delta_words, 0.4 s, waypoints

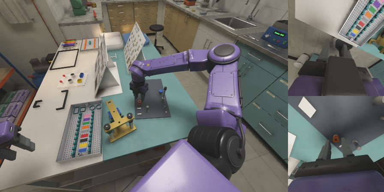R -28 537 455, 0 100 0, 89 0 -45, 35. L -402 399 111, 0 100 0, 86 0 51, 42. Base. Head -40 49. Camera 600, 0 75 66, 100 0 0

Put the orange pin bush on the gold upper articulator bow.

R down 32 tipaway 0 L right 0 B500500500 E500500
